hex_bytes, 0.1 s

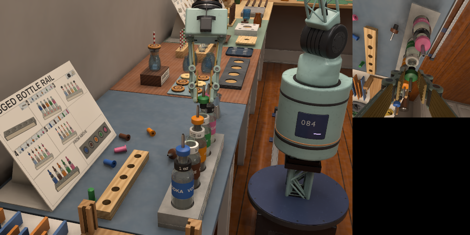R 78 431 1022, -4 85 -53, 100 0 -9, 32. Base. Camera 665, 0 44 90, 100 0 0

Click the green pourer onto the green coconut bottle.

8127F5826800800800E19800800800
